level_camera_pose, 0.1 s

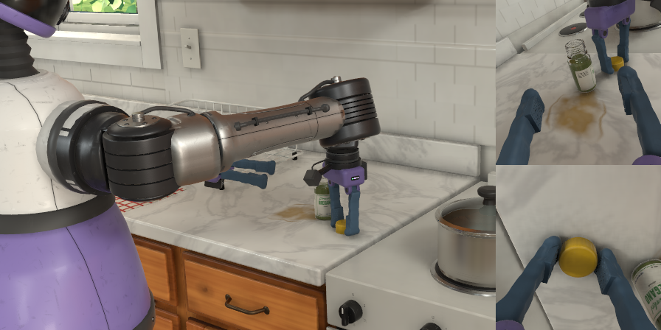R 154 576 1524, 0 100 0, -41 0 91, 37. L 3 497 1631, 96 17 -20, -20 0 -98, 80. Camera 593, -2 28 96, 100 6 0
R539644631500600500459500591037 L501624658596517480480500402080

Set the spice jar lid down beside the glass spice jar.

R539644631500600500459500591062
